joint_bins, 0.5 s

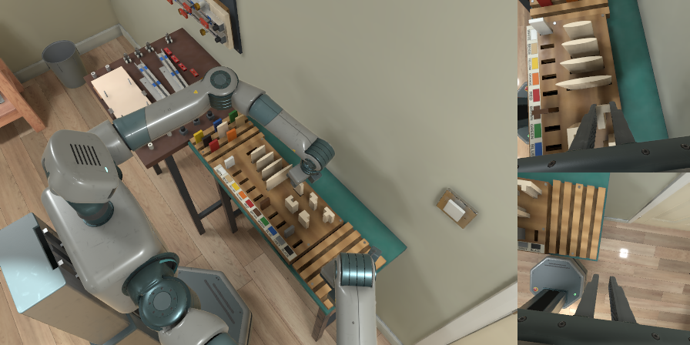R joints 94 82 -81 130 -81 99 -131, 407 -433 167, 0 0 -100, -1 -100 0, 21. L joints 94 -1 -105 78 -87 94 -12, 605 -36 53, 1 31 -95, 100 -1 0, 25. Torso joints 721. Base. Camera 144 -550 1200, 28 46 -84, 80 -60 -6

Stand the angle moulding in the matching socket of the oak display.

128 128 128 128 128 128 128 41 124 128 126 127 125 125 128 0 128 128 128 128
